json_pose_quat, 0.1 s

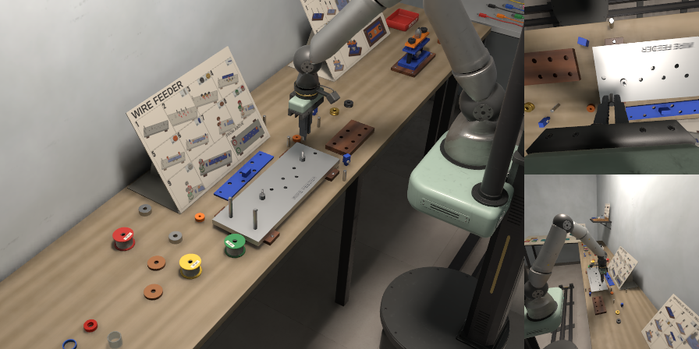R 451 194 108, 0 0 -100, 0 100 0, 9. Base. Camera -333 1532 1201, 44 -64 -63, -82 -57 0
{"arm": {"position": [0.451, 0.194, 0.108], "rotation": [0.001, -0.001, -1.000, 0.002], "gripper": 0.009}, "base": [0.000, 0.000, 0.000]}

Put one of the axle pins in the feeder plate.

{"arm": {"position": [0.447, 0.246, 0.114], "rotation": [0.000, 0.000, -1.000, 0.000], "gripper": 0.000}}
